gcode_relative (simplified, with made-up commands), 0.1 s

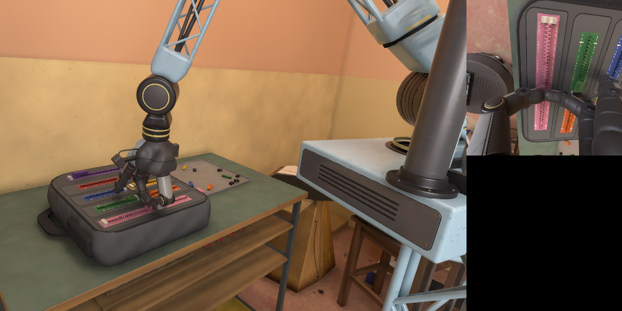R 392 484 817, 9 3 -100, 93 36 10, 0, tips 0 -11 157, 30 108 170, 0 9 160, -30 96 176. Base. Camera -307 629 1184, 85 -44 -30, -43 -90 9

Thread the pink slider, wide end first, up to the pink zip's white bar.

G91 G1 X-7.2 Y18.1 Z0.0
